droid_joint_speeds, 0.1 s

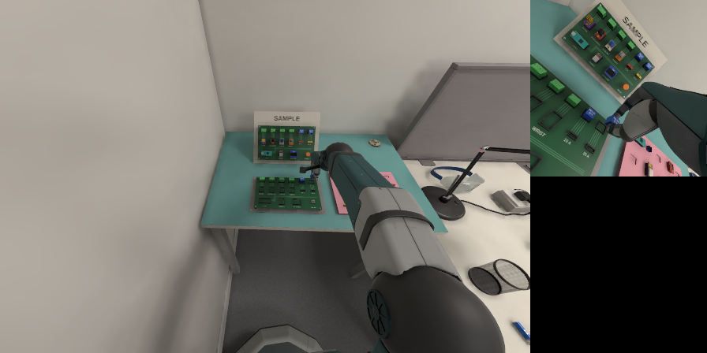R joints -78 41 71 29 -4, 191 700 68, 4 2 -100, 15 99 3, 4, tips 15 32 124, 16 58 126, 6 44 65. Torso joints 477. Base. Head 83 49. Camera -51 250 605, 7 65 -76, 99 -11 0

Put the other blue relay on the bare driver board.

[0.01, 0.01, 0.08, -0.09, -0.01, 1.00, 0.000, 0.000, 0.000, 0.000, 0.000, 0.000, 0.000, 0.000, 0.000, 0.000, 0.000, 0.000, 0.00, 0.00, 0.00]
